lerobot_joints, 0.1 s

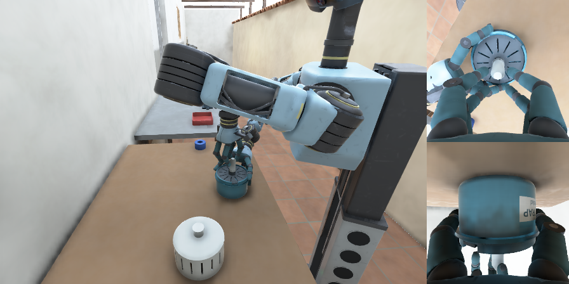R joints 65 53 -114 124 -19 2 -22, 303 26 58, 7 91 -40, -100 7 0, 111, tips 18 -64 131, 19 63 132, -19 65 131, -19 -67 129. L joints 111 23 -114 124 -81 66 162, 322 29 128, -2 -3 -100, 38 92 -3, 27, tips 19 22 131, 19 -22 132, -19 -21 131, -19 21 131. Torso joints 742. Base. Camera 134 656 525, 33 -83 -45, -93 -37 -1
{"right_j1.pos": 64.8, "right_j2.pos": 52.8, "right_j3.pos": -113.6, "right_j4.pos": 123.7, "right_j5.pos": -18.9, "right_j6.pos": 2.3, "right_j7.pos": -22.4, "right_grip.pos": 99, "right_thumb_x.pos": 18.5, "right_thumb_y.pos": -64.5, "right_thumb_z.pos": 131.2, "right_index_x.pos": 18.6, "right_index_y.pos": 62.7, "right_index_z.pos": 132.0, "right_middle_x.pos": -18.6, "right_middle_y.pos": 64.6, "right_middle_z.pos": 130.7, "right_ring_x.pos": -18.6, "right_ring_y.pos": -67.0, "right_ring_z.pos": 129.1, "left_j1.pos": 110.8, "left_j2.pos": 22.9, "left_j3.pos": -113.6, "left_j4.pos": 123.6, "left_j5.pos": -80.8, "left_j6.pos": 65.6, "left_j7.pos": 162.3, "left_grip.pos": 24, "left_thumb_x.pos": 18.6, "left_thumb_y.pos": 21.6, "left_thumb_z.pos": 131.0, "left_index_x.pos": 18.6, "left_index_y.pos": -21.8, "left_index_z.pos": 131.6, "left_middle_x.pos": -18.6, "left_middle_y.pos": -21.1, "left_middle_z.pos": 131.0, "left_ring_x.pos": -18.6, "left_ring_y.pos": 21.2, "left_ring_z.pos": 131.0, "t1.pos": 742.3, "forward.pos": 0.0, "left.pos": 0.0, "turn_left.pos": 0.0}

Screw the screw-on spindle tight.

{"right_j1.pos": 65.1, "right_j2.pos": 52.7, "right_j3.pos": -113.9, "right_j4.pos": 123.8, "right_j5.pos": -19.0, "right_j6.pos": 1.9, "right_j7.pos": -22.4, "right_grip.pos": 86, "right_thumb_x.pos": 18.4, "right_thumb_y.pos": -34.6, "right_thumb_z.pos": 136.1, "right_index_x.pos": 18.6, "right_index_y.pos": 20.6, "right_index_z.pos": 135.1, "right_middle_x.pos": -18.6, "right_middle_y.pos": 35.4, "right_middle_z.pos": 135.9, "right_ring_x.pos": -18.6, "right_ring_y.pos": -40.4, "right_ring_z.pos": 134.4, "left_j1.pos": 110.7, "left_j2.pos": 22.8, "left_j3.pos": -113.6, "left_j4.pos": 123.5, "left_j5.pos": -80.8, "left_j6.pos": 65.7, "left_j7.pos": 161.7, "left_grip.pos": 15, "left_thumb_x.pos": 18.6, "left_thumb_y.pos": 16.6, "left_thumb_z.pos": 131.0, "left_index_x.pos": 18.6, "left_index_y.pos": -15.8, "left_index_z.pos": 130.6, "left_middle_x.pos": -18.6, "left_middle_y.pos": -16.0, "left_middle_z.pos": 131.0, "left_ring_x.pos": -18.6, "left_ring_y.pos": 16.2, "left_ring_z.pos": 131.0, "t1.pos": 742.2, "forward.pos": 0.0, "left.pos": 0.1, "turn_left.pos": 0.0}
